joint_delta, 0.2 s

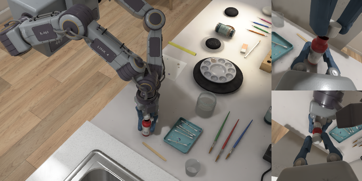R joints 125 -19 1 75 -15 -47 -120, 475 -84 117, 1 1 -100, 54 84 1, 24. L joints 67 12 62 67 -25 -3 80, 482 -90 45, 46 -86 -21, -88 -47 0, 28. Torso joints 496. Base. Camera 841 -645 1025, -38 53 -76, 81 59 0

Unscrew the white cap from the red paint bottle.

R554516565595575538552476 L503505500507501501500472 T501 B500500500
